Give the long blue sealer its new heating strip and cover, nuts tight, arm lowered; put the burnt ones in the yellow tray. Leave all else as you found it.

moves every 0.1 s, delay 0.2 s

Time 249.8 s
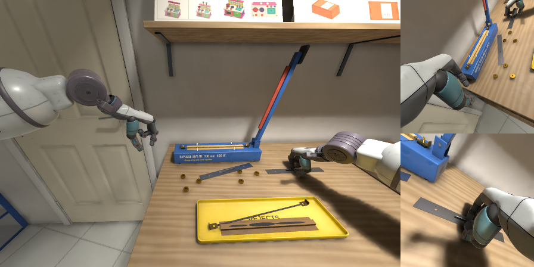C525 R614610377501600506506494600000t524547633i527569635m509555593e658545242 L446566364500600500437500422014t522467653i523418654m509446593e339530277 E514526

Rt502509494i502490494m500500497
Rt503515490i504483490m500499496
Rt503517490i504482490m500500496
Rt503518490m500500496
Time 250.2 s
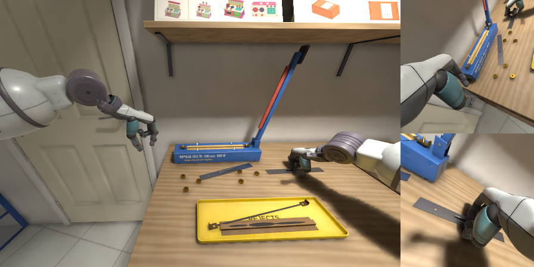C525 R614610377501600506506494600000t525549632i527568634m509555591e658545242 L446566364500600500437500422014t522467653i523418654m509446593e339530277 E514526

Rm500500496
R501502500501501500500i504483489m500500496
Rm500500496
hold
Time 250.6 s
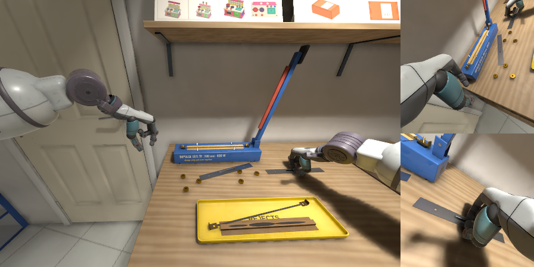C525 R614610377501600507506493600000t524549633i527568635m509554586e658545242 L446566364500600500437500422014t522467653i523418654m509446593e339530277 E514526

R500501500m500500496
R500500500
R501499501
R501497501m500501498
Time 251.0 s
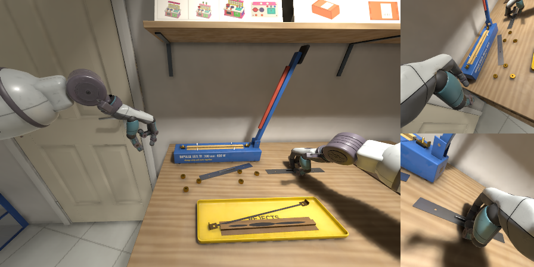C525 R614610377501600508507492599000t524549633i527568635m509555581e658545241 L446566364500600500437500422014t522467653i523418654m509446593e339530277 E514526

R500495500
R499494500
R500493500
R500493500
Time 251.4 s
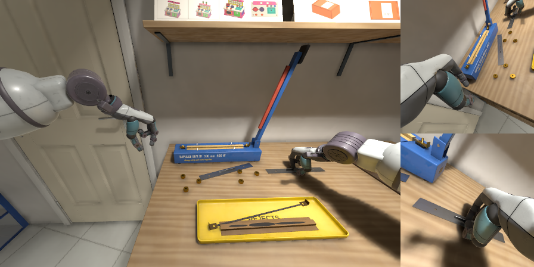C525 R614609377501600507507493599000t524549633i527568635m509556579e658544241 L446566364500600500437500422014t522467653i523418654m509446593e339530277 E514526

R500491500
R500490500
hold
hold
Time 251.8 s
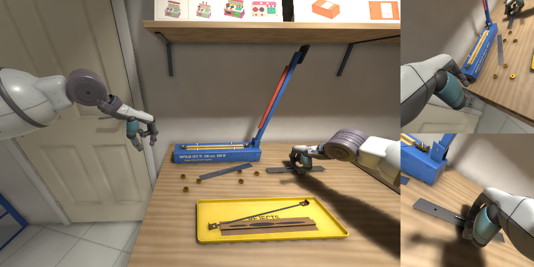C525 R614606377501600507507493599000t524549633i527568635m509556578e658544241 L446566364500600500437500422014t522467653i523418654m509446593e339530277 E514526

hold
R495494500e499494502
R488488500
R479481500499500500500
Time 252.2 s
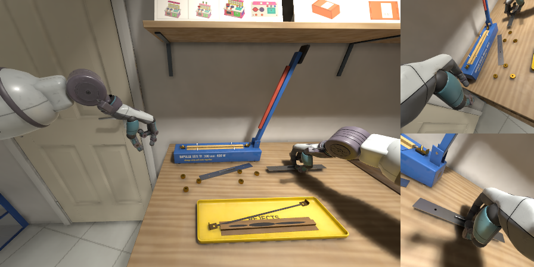C525 R613604377501600507507493599000t524549633i527568635m509556578e658543241 L446566364500600500437500422014t522467653i523418654m509446593e338530277 E514526

R471480500
R459480500e493491516
R450484499e490490521
R444486499499499500500e488491524
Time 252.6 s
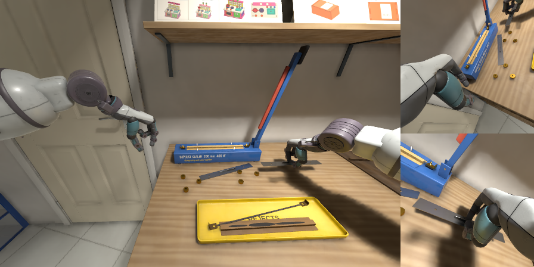C525 R601596377501600507507493600000t524549633i527568635m509556578e656539246 L446566364500600500437500422014t522467653i523418654m509446593e339530277 E514526

R443486499e486492526
R444488499499500500500e484492528
R444488499499500500500e481492531
R444488499e479492532
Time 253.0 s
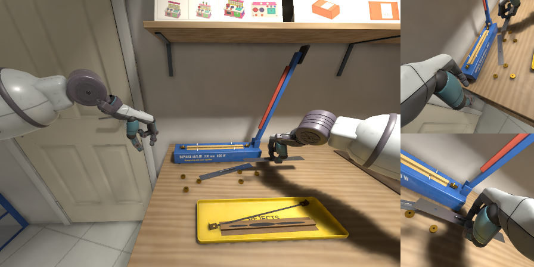C525 R578591376501600506507494600000t524549633i527568635m509556578e650536257 L446566364500600500437500422014t522467653i523418654m509446593e339530277 E514526

R444488499499500501500e478491531
R444486499499500501500e475490532
R444487499e473490532
R445488500499500500500e469488533
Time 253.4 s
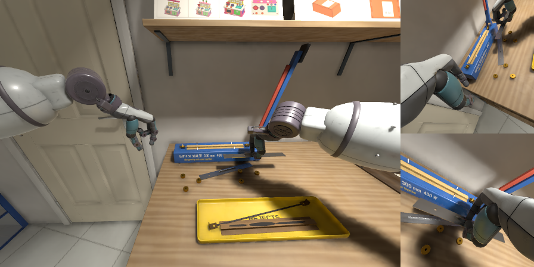C525 R554585375500600505507496600000t524549633i527568635m509556578e640531270 L446565364500600500437500422014t522467653i523418654m509446593e339530277 E514526

R445488503499500500500e467488533 Le500500500
R448489513e464492534
R454492525499499500500e461495534
R466492540e461496531
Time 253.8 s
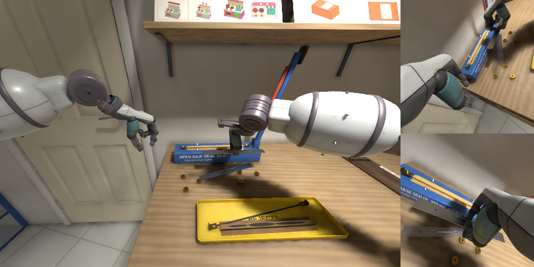C525 R531581377500600503507497600000t524549633i527568635m509556578e626528285 L446566364499600500437499422014t522467653i523418654m509446593e339530277 E514526

R478496548499500500500e462500528
R488499550e467503523
R492503547e471506519
R497510538e478508514
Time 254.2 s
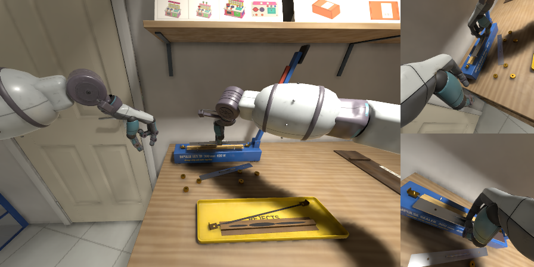C525 R520579395500600501507499600000t524549633i527568635m509556578e610527297 L446566364499600500437500422014t522467653i523418654m509446593e339530277 E514526

R499514527e486510509
R501515516e493510505
R502511509e497506502
R502504504
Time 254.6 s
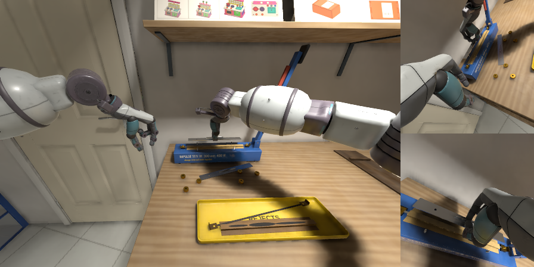C525 R518584408500600501507499600000t524549633i527568635m509556578e602530302 L446566364500600500437500422014t522467653i523418654m509446593e339530277 E514526

hold
hold
hold
R500500500
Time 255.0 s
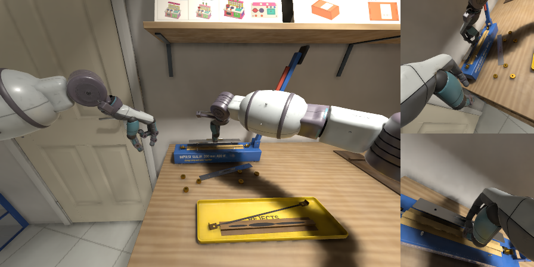C525 R519586409500600502507498600000t524549633i527568635m509556578e602532302 L446567364500600500437500422014t522467653i523418654m509446593e339530277 E514526

R500502500
R499504500
R499505500500501500500
R500505500
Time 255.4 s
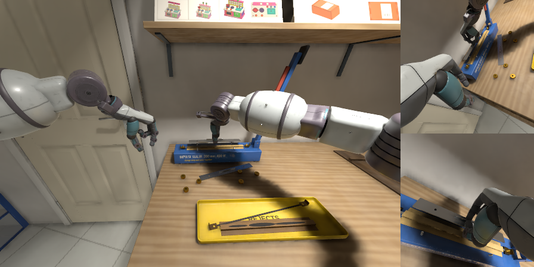C525 R518587409500600502507498600000t524549633i527568635m509556578e602533302 L446567364500600500437500422014t522467653i523418654m509446593e339530277 E514526

R500504500
R500504500
R500504500
R500505500
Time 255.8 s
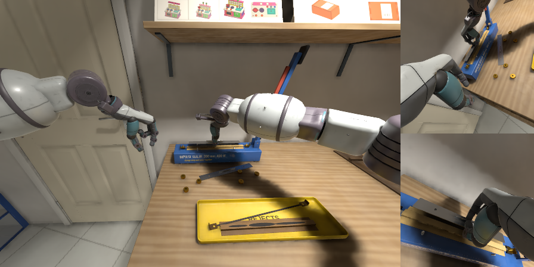C525 R518589409500600502508498600000t524549633i527568635m509556578e602534302 L446567364500600500437500422014t522467653i523418654m509446593e339530277 E514526

R500505500
R500505499
R500504499
R500503500
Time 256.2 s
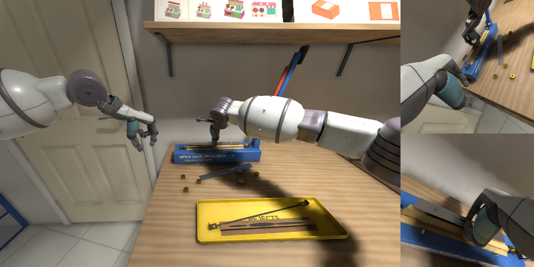C525 R518591409500600502508498600000t524549633i527568635m509556578e602535302 L446567364500600500437500422014t522467653i523418654m509446593e339530277 E514526

R500502500
hold
hold
R500500500
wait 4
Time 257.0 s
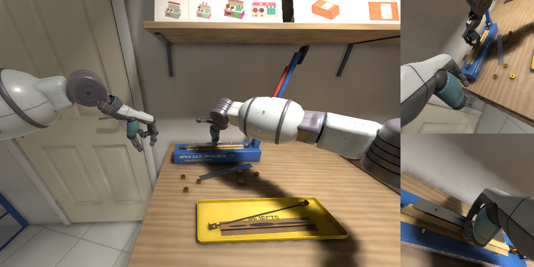C525 R518592409500600502508498600000t524549633i527568635m509556578e602535302 L446567364500600500437500422014t522467653i523418654m509446593e339530277 E514526

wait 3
Rt502513493i503487492
Rt501504498i501496498
Rt500499500i500501500
hold
Rt500498500i500501500
Ri500501500
R500499500t500498500
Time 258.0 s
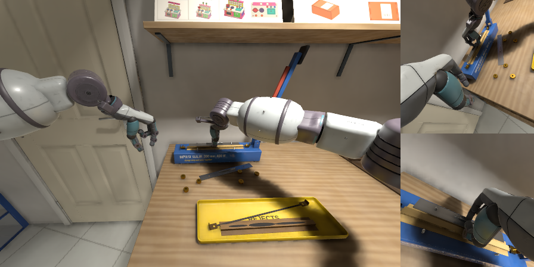C525 R518592409500600502508498600000t524547632i527570635m509556578e602535302 L446567364500600500437500422014t522467653i523418654m509446593e339530277 E514526

R500494500
R501487499m500500502
R502478495501498500500i500501500m500499507
R504474489502496500500m500500507
R510478475503495500500t500499501m500500507e526488484
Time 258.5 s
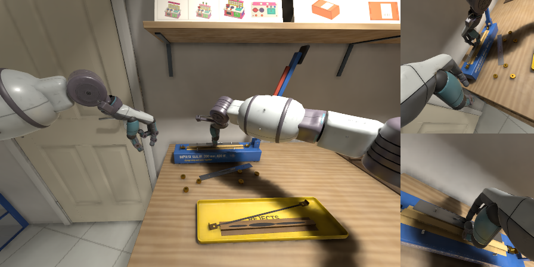C525 R519588409500600502507498600000t524546632i527570636m509555580e603533302 L446567364500600500437500422014t522467653i523418654m509446593e339530277 E514526

R516487463503494500500m500500507e536492477
R518496455502492500500m500499506e543499471
R518504454502492501500e540504471
R516518458502492501500m500500502e539511470
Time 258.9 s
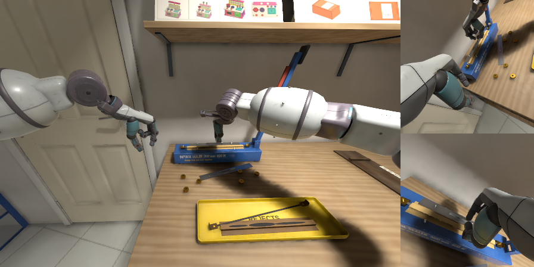C525 R523581397500600507499493600000t524545633i527571636m509555590e617530293 L446567364500600500437500422014t522467653i523418654m509446593e339531277 E514526

R514527465503492500500
R510538474502492500500
R507538483501493501500
R504534489501495501500e512517489
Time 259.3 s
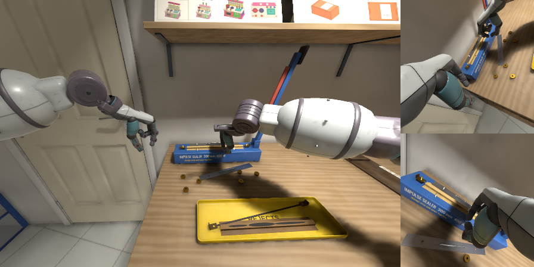C525 R530588381499599512487488599000t524545633i527571636m509554593e631537282 L446567364500600500437500422014t522467653i523418654m509446593e339531277 E514526

R503526492501496500500
R502517495
R501510496500499500500
R501505498
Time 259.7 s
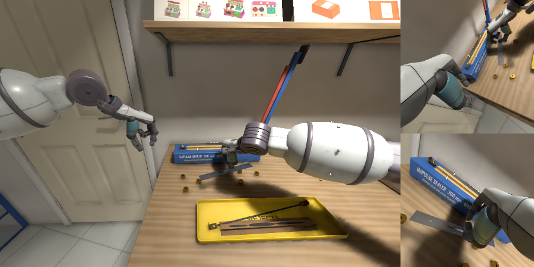C525 R532601376498599513480487597000t524545633i527571636m509554593e634543278 L446566364500600500437500422014t522467653i523418654m509446593e339530277 E514526

L500500500
hold
R499500500
hold
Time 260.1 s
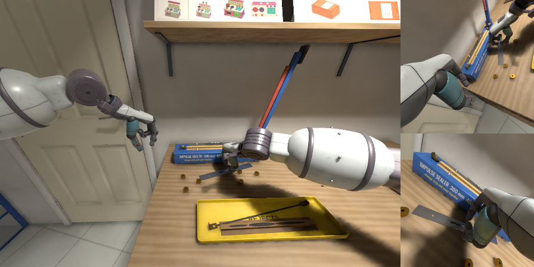C525 R532603376498599513480486597000t524545633i527571636m509554593e635544278 L446566364500600500437500422014t522467653i523418654m509446593e339530277 E514526

hold
R500504501500499500500t500499500i499501500
R500510501498499500500
R500515501497499500500i500501500
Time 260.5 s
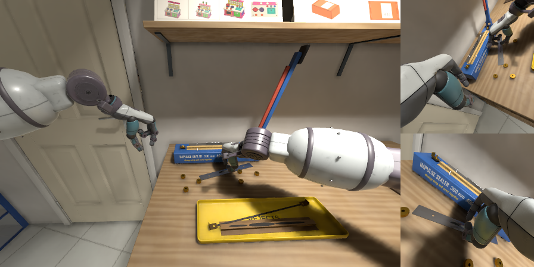C525 R532603376498599513480486597000t524545633i527571636m509554593e634544278 L446566364500600500437500422014t522467653i523418654m509446593e339530277 E514526

R500515501
R501513501
R501508500
hold
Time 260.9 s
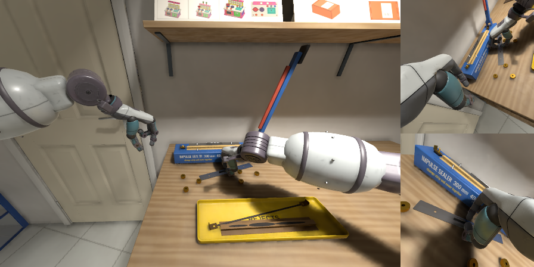C525 R532609376497599511479489597000t524544633i527572636m509554593e634547278 L446566364500600500437500422014t522467653i523418654m509446593e339530277 E514526

R500502500
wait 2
Rt500501501i500498500
Rt500504501i500495500
hold
Rt500504500i501495500
